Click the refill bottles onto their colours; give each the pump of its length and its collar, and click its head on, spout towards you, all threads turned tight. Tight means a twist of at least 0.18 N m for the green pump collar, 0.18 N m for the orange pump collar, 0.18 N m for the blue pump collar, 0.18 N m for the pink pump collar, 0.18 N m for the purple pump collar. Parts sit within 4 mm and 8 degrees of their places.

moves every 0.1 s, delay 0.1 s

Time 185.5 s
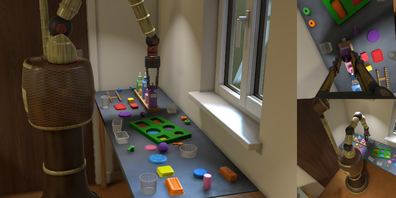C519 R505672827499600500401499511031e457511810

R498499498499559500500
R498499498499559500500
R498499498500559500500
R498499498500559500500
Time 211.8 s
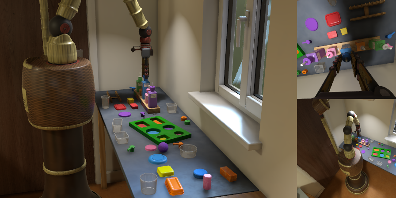C519 R495665867500600499498501600031e446509832

R499498499501559500500
R499498499501559500500
R499498499501559500500
R499498499501559500500
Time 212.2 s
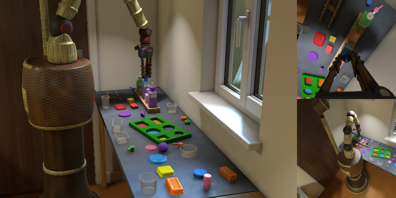C519 R495665867500600499574501567031e446509832

R499498499501559499500
R499498499501559499500
R499498499501559499500
R499498499501555499510
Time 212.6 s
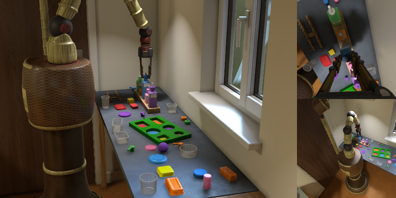C519 R494665867499600499599500487031e446509832

R499498499501534499509
R499498499500513499500
hold
hold
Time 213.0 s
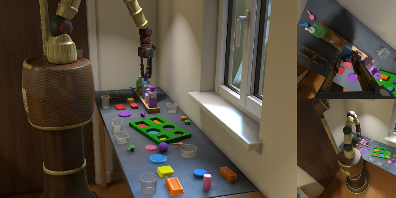C519 R494665867500600500579500439038e446509832

hold
hold
hold
R499498499501476500500
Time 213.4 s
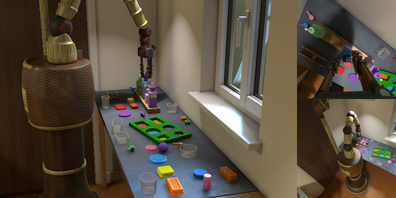C519 R494665867500600499579499439040e446509832

R499498499500452500500
R499498499500442500500
R499498499500441500500
R500498498500441500500
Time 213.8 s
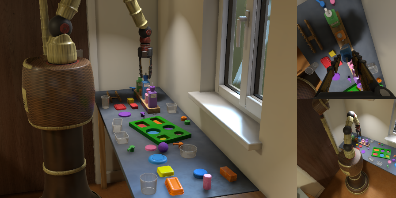C519 R494665867500600500600500501040e446509832

R500498498500441500500
R499498499500441500500
R499499499500441500500
R499498499500441499500
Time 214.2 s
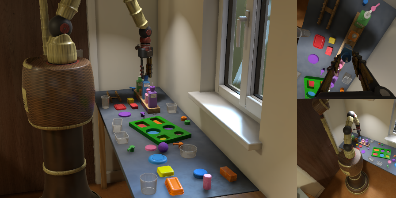C519 R494665867500600500564500577040e446509832

R499498498500442499500
R499498498500442500500
R500498499499441500500
R500498499500441500500
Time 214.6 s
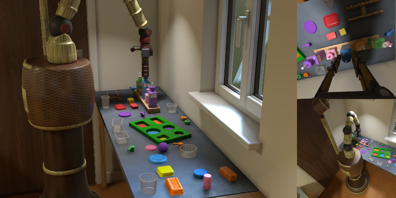C519 R494665867500600500483500598040e446509831

R499499499500441500500
R499499498500441500500
R500498499500441499500
R500498499500441499500
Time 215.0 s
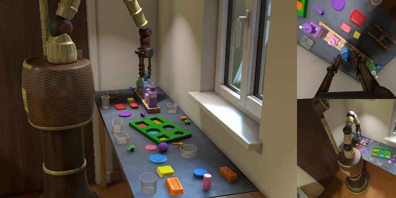C519 R494665867500600500413500550040e446510831

R499498498500441500500
R499498498500442500500
R499498499500442499500
R499499499500441499500
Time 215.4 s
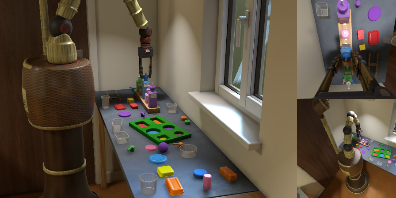C519 R495665867500600500406500466040e446510831

R499499499500441500500
R499498499500441500500
R499498498500441499500
R499498498500441499500
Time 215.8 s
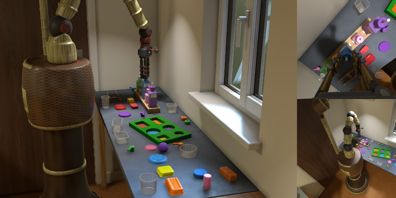C519 R494665867500600500465500406040e446510831

R499498499500446500486
R500498499500466500500
R500499499500487500500
hold
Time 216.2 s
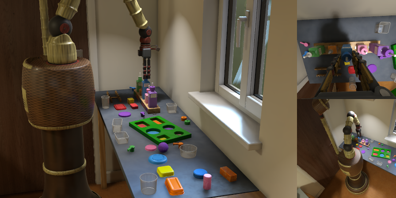C519 R494665867500600500527500404040e445510831

R499498498
hold
hold
hold
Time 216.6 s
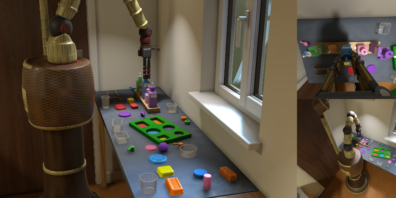C519 R495665867500600500528500404032e446510831

R499498499500500500492
hold
hold
R499498499500500500504
hold
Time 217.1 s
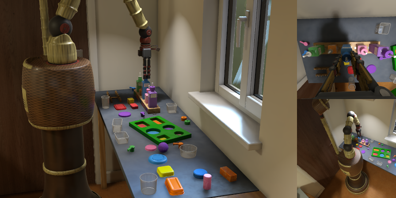C519 R495665867500600500528500404031e446510831

hold
hold
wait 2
R499498499500524500500
R499498499500548500500
